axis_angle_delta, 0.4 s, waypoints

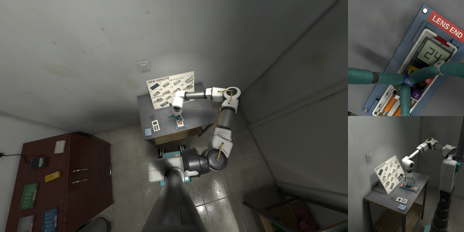R 430 -92 14, 0 0 -100, 13 -99 0, 9, tips 0 -10 166, 11 5 167, -10 4 167. Base. Camera 49 -15 1069, 36 -5 -93, -14 -99 0

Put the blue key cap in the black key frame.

position: 0.0 0.0 0.3; gripper: 1.5; thumb: 0.0 -0.4 0.1; index: 0.2 0.2 0.0; middle: -0.3 0.3 0.0
base: 0.0 0.0 0.0
